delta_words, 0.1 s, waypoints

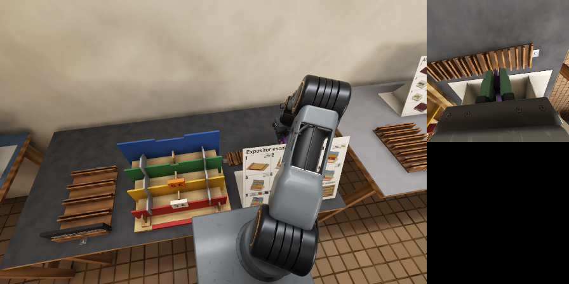R 321 720 557, -1 100 1, 99 0 16, 12. Base. Camera 848, 0 81 58, 100 0 0

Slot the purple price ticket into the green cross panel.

R left 3 up 30 near 3 tipaway 0 close 12 B500500500
